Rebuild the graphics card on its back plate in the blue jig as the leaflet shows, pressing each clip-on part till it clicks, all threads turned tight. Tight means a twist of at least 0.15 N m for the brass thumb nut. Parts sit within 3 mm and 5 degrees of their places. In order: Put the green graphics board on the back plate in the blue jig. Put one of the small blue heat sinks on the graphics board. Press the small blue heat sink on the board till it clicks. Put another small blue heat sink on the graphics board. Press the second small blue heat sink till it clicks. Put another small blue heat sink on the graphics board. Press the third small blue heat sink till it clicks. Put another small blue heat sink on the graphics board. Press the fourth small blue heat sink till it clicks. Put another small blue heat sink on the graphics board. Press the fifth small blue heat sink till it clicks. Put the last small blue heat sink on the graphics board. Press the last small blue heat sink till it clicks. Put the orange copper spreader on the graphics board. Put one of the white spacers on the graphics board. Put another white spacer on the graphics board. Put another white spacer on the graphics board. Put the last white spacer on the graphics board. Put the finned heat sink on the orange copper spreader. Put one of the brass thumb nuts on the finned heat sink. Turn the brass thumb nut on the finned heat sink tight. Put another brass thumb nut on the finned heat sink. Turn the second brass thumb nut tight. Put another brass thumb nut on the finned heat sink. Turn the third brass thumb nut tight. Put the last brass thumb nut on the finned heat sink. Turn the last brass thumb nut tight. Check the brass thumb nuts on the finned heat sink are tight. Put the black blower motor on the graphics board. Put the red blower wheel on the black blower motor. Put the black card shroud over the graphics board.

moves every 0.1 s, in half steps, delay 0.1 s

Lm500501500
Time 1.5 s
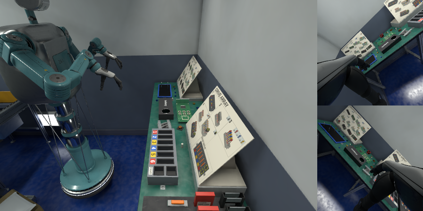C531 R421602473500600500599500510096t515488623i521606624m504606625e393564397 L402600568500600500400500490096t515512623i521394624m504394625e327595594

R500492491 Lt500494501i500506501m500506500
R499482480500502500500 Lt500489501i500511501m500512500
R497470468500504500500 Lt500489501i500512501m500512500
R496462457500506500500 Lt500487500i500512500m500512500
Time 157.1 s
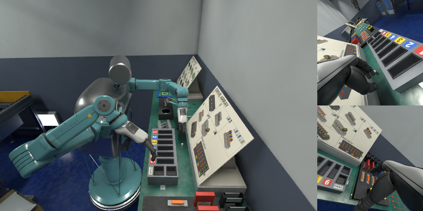C531 R477615355500600500593500462096t515488623i521606624m504606625e396599335 L527654429500600501494499600022t515471624i524435626m506435625e507621523

L505510441497512499500e493484438
L504518469499508498500e495488469
L505516488e499496489
hold
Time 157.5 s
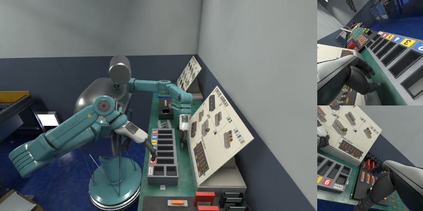C531 R477615355500600500593500462096t515488623i521606624m504606625e395599335 L528657418500600501503499600022t515471624i524435626m506435625e505618508

hold
L498498501
hold
L500506500
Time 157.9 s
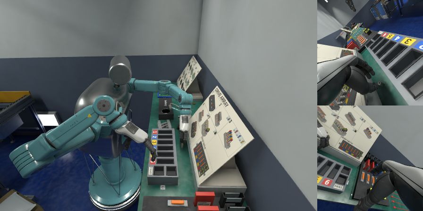C531 R477615355500600500593500462096t515488623i521606624m504606625e396599335 L528657418500600501503499600022t515471624i524435626m506435625e505618507

L502518499e499504503
L500532500498500501500e500504504
L502542499e500508504
L500544500
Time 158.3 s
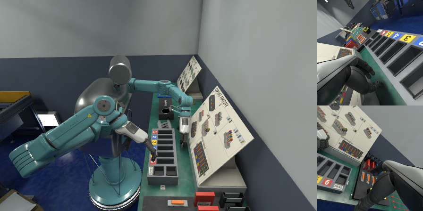C531 R477615355500600500593500462096t515488623i521606624m504606625e395599335 L528663418500600500503500600022t515471624i524435626m506435625e505619508

L500538500
L500524500
hold
hold
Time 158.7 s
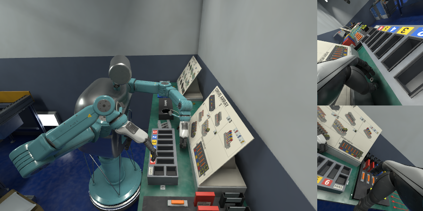C531 R477615355500600500593500462096t515488623i521606624m504606625e395599335 L528668418500600500503500600022t515471624i524435626m506435625e505622508

hold
Lt500495500i500507500m500505500
hold
Lt500495500i500507499
Lt500495500i500507499m500505500
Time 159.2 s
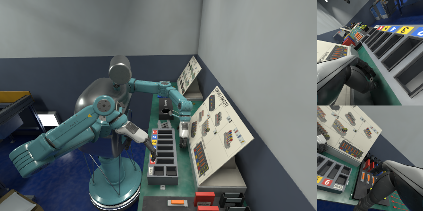C531 R477615355500600500593500462096t515488623i521606624m504606625e395599335 L528668418500600500503500600013t515468624i524440626m506439625e505622508

Lt500496500i500506500m500505500
Lt500495500m500505500
Lt500495500i499505500m500505500
Lt500498499i499502499m500501499
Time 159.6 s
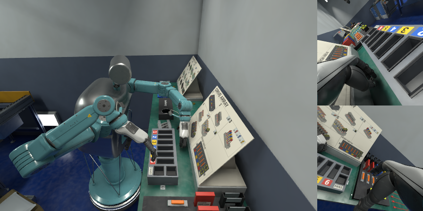C531 R477615355500600500593500462096t515488623i521606624m504606625e395599335 L528668418500600500503500600005t515464625i524446626m507443626e505622508

Lt500494497i499503498m500502498
hold
L500496500t501492498i499504499m500503499
L500484500t501494499
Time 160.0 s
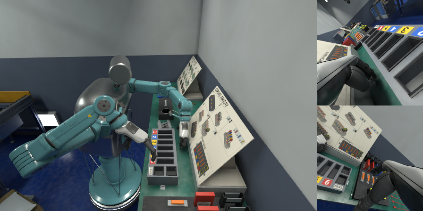C531 R477615355500600500593500462096t515488623i521606624m504606625e395599335 L528668418500600500503500600004t515463624i524446625m507444625e505622508

L500466500
L500450500
L500438500e499456498
L500434500e498444496
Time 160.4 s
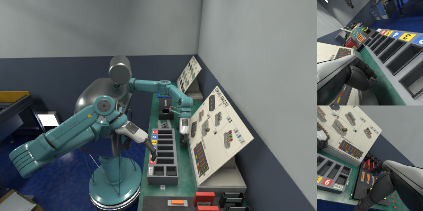C531 R477615355500600500593500462096t515488623i521606624m504606625e395599335 L528660418500600500503500600003t515464625i524447626m507444625e505619508

L500440500e496452497
L500456500
L499472498
hold
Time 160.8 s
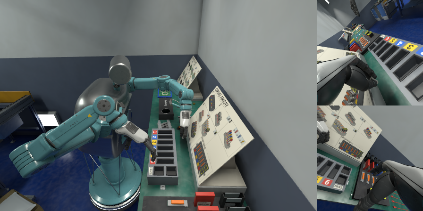C531 R478615355500600500593500462096t515488623i521606624m504606625e396599335 L528649418500600500503500600003t515464625i524447626m507444625e505609507

L500498500
hold
hold
B500502501
B499509507
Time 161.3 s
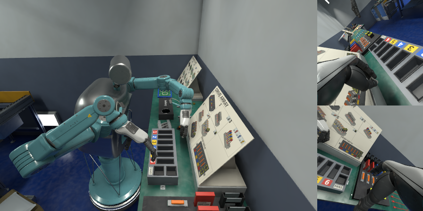C531 R478615355500600500593500462096t515488623i521606624m504606625e396599335 L528648418500600500503500600003t515464625i524447626m507444625e505609507

B498522517
B496537528
B494549537
B493554542
